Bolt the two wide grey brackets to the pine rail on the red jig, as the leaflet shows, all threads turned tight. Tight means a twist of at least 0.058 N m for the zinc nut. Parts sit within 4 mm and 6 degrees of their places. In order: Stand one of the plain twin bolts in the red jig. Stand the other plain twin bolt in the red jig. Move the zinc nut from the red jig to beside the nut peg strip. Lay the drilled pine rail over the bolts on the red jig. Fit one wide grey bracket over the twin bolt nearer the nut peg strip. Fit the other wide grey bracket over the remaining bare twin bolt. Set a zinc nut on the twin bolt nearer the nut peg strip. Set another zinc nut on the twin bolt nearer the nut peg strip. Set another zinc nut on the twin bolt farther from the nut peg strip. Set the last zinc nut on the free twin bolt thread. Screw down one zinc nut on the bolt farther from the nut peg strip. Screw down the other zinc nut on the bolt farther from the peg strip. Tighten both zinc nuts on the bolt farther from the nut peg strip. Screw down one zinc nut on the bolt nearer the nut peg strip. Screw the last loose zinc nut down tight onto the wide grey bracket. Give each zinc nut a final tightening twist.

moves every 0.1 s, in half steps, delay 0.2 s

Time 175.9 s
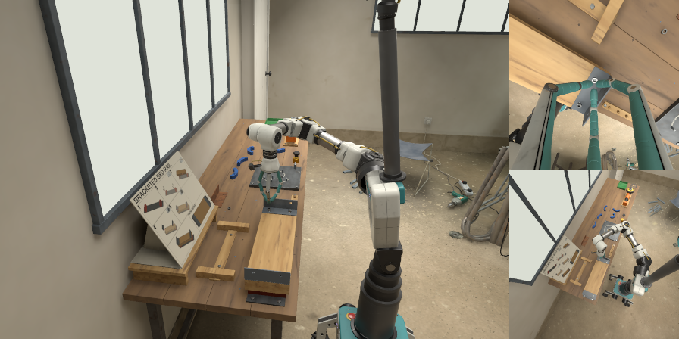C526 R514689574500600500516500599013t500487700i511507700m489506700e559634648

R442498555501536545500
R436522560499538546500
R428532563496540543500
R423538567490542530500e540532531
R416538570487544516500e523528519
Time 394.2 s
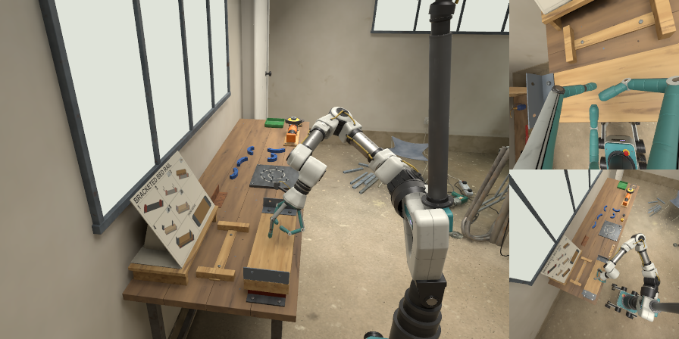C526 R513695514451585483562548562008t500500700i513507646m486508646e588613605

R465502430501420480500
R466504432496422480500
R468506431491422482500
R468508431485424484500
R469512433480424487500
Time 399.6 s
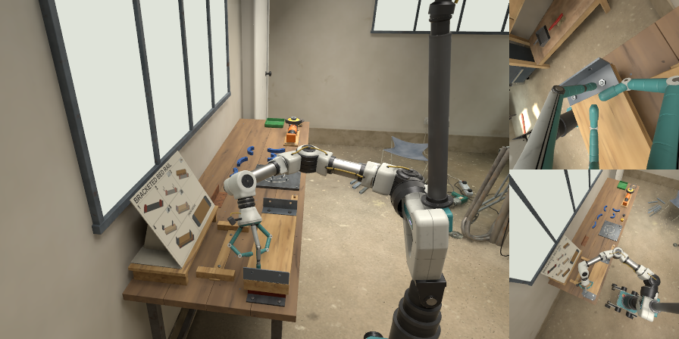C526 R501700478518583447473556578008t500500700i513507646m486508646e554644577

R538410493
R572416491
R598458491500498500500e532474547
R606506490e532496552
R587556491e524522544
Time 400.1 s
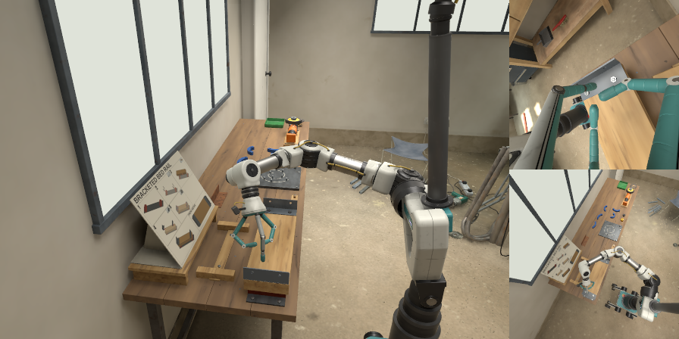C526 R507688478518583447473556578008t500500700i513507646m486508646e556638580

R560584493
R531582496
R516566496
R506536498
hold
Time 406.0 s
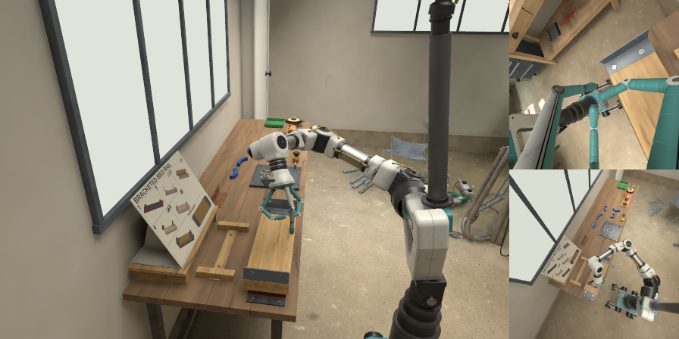C526 R529668486519583447473556578008t500500700i513507646m486508646e568629593

Rt500486504i506503515m495503514
Rt500455508i525514540m476514540
Rt500429504i552530550m448530550
Rt500427497i561535536m439536536
Rm457525514
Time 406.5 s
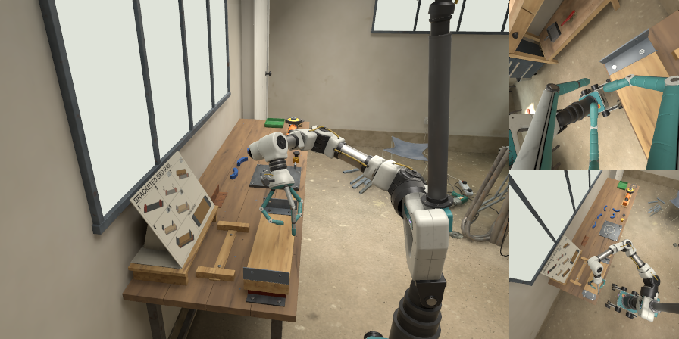C526 R528668486519583447473556578077t500456708i540522686m461522686e568629593

Rt500474493i517510501
Ri504503499m496502499
Rt500494498
hold
hold
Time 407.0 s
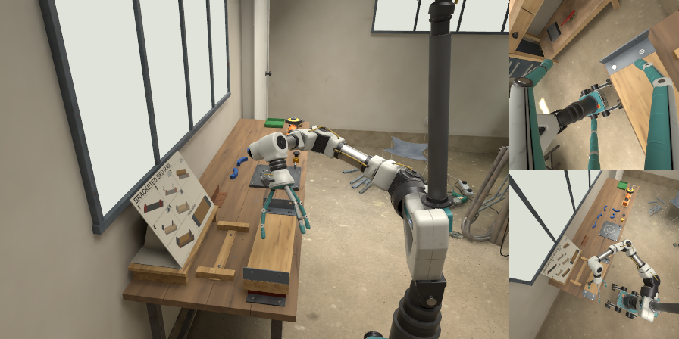C526 R528668486519583447473556578175t500404699i582547700m418547700e568629593

hold
hold
hold
hold
hold
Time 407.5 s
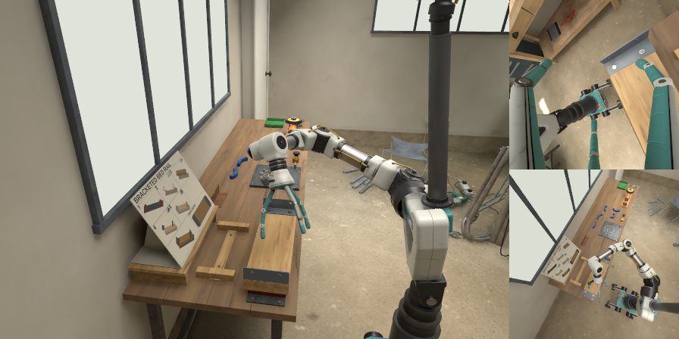C526 R528668486519583447473556578175t500403699i583548699m417548699e568629593

hold
hold
hold
hold
hold
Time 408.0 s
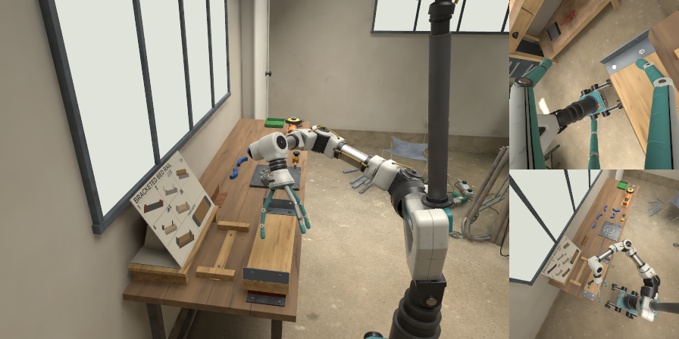C526 R528668486519583447473556578175t500403699i583548699m417548699e568629593

done
